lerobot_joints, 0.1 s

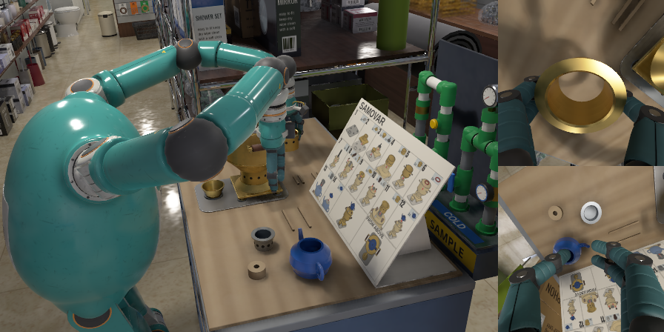R joints 124 93 -94 119 116 -91 -11, 362 -300 213, 0 0 -100, 50 87 0, 28, tips 0 -23 145, 12 22 146, -12 22 147. L joints 110 38 -98 60 -67 80 -116, 589 113 91, 0 0 -100, -92 -40 0, 70, tips 0 45 145, 12 -43 147, -12 -43 147. Torso joints 475. Base. Camera -4 -1137 727, 31 83 -46, 92 -38 -7
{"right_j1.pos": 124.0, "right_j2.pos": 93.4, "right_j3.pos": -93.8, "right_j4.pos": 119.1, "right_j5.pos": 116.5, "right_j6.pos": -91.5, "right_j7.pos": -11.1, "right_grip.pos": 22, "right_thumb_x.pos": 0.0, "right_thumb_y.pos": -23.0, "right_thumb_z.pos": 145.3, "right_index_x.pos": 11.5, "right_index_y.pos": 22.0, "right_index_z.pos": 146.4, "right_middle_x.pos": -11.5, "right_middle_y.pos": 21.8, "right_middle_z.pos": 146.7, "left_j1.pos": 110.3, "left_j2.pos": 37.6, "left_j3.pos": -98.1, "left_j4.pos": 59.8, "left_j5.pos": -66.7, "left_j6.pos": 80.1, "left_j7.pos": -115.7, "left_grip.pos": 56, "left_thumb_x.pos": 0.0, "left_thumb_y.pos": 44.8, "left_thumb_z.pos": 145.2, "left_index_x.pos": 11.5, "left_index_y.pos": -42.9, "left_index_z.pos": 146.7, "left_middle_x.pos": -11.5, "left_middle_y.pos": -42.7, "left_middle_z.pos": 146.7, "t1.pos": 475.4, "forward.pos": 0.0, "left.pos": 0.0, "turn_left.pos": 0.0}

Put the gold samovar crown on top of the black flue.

{"right_j1.pos": 123.8, "right_j2.pos": 93.3, "right_j3.pos": -94.0, "right_j4.pos": 119.0, "right_j5.pos": 116.4, "right_j6.pos": -91.3, "right_j7.pos": -11.2, "right_grip.pos": 22, "right_thumb_x.pos": 0.0, "right_thumb_y.pos": -23.9, "right_thumb_z.pos": 145.2, "right_index_x.pos": 11.5, "right_index_y.pos": 22.9, "right_index_z.pos": 146.3, "right_middle_x.pos": -11.5, "right_middle_y.pos": 21.9, "right_middle_z.pos": 146.7, "left_j1.pos": 114.9, "left_j2.pos": 38.8, "left_j3.pos": -96.3, "left_j4.pos": 60.5, "left_j5.pos": -64.7, "left_j6.pos": 85.4, "left_j7.pos": -114.5, "left_grip.pos": 44, "left_thumb_x.pos": 0.0, "left_thumb_y.pos": 31.7, "left_thumb_z.pos": 144.4, "left_index_x.pos": 11.5, "left_index_y.pos": -29.8, "left_index_z.pos": 145.7, "left_middle_x.pos": -11.5, "left_middle_y.pos": -29.7, "left_middle_z.pos": 145.7, "t1.pos": 476.2, "forward.pos": -0.1, "left.pos": 0.0, "turn_left.pos": 0.0}
